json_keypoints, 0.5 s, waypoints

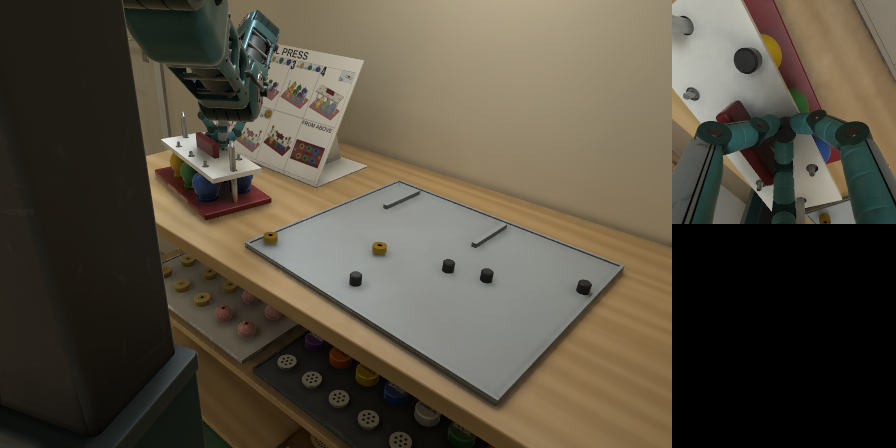R 601 261 111, 0 11 -99, -1 -99 -11, 13, tips 0 -13 151, 13 8 151, -13 8 152. Base. Camera -317 -308 468, 84 28 -47, 33 -94 3
{"arm": {"points": [600.8, 248.1, 230.1, 601.4, 277.1, 112.6, 600.9, 244.8, 109.1], "thumb": [0.0, -13.1, 151.3], "index": [13.1, 7.6, 151.5], "middle": [-13.4, 7.7, 151.9]}, "base": [0.0, 0.0, 0.000]}

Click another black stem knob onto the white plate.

{"arm": {"points": [600.7, 248.1, 224.5, 601.4, 280.0, 107.2, 600.9, 242.0, 103.1], "thumb": [0.0, 10.0, 136.4], "index": [-18.9, -7.4, 126.5], "middle": [19.6, -9.2, 125.0]}, "base": [-0.1, 0.0, 0.000]}
